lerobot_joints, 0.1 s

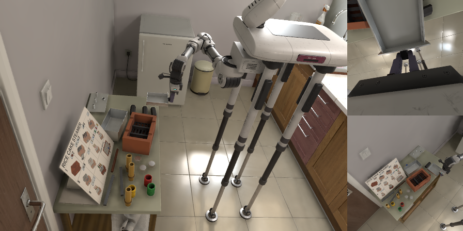R joints 78 99 -85 144 96 -85 68, 540 -27 201, 5 -1 -100, -2 -100 0, 17. Torso joints 665. Base. Camera 712 1255 1113, -12 -77 -62, -99 6 12
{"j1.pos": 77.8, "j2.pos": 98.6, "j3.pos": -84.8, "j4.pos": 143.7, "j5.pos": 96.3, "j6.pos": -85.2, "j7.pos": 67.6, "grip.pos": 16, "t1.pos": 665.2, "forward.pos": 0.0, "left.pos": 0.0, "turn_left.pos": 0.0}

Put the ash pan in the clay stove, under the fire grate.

{"j1.pos": 67.6, "j2.pos": 101.2, "j3.pos": -82.3, "j4.pos": 146.4, "j5.pos": 99.5, "j6.pos": -84.2, "j7.pos": 82.3, "grip.pos": 10, "t1.pos": 665.2, "forward.pos": 0.0, "left.pos": -0.1, "turn_left.pos": 0.0}
